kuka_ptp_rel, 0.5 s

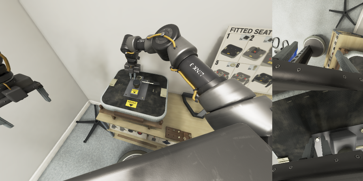R joints 101 0 -131 50 -63 34 -5, 669 -138 256, 0 0 -100, -50 -86 0, 20. L joints 146 37 -129 130 -72 38 -135, 378 314 453, -11 13 -99, 81 -56 -16, 110. Torso joints 811. Base. Head -15 50. Camera 125 -20 753, 62 -17 -77, -26 -97 0

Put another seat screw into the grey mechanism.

R: PTP_REL {A1 4.18, A2 3.33, A3 4.89, A4 2.94, A5 -6.58, A6 -1.04, A7 -3.52}
L: PTP_REL {A1 -0.08, A2 -0.11, A3 0.06, A4 0.03, A5 0.08, A6 -0.03, A7 0.18}
